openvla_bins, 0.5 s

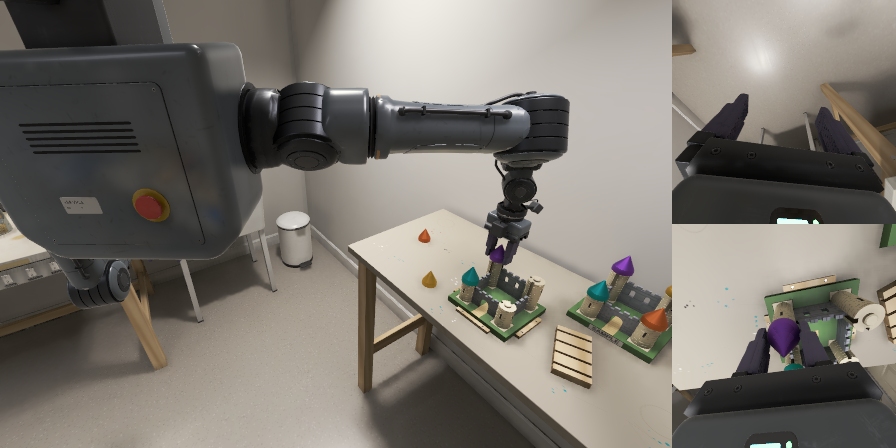R 453 86 880, 3 86 51, 52 42 -74, 43. L -597 115 1103, 3 86 51, -100 0 6, 94. Base. Camera 1515, -3 -86 -51

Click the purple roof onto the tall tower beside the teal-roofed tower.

128 128 128 128 128 128 173 128 128 128 128 128 128 255 128 128 128
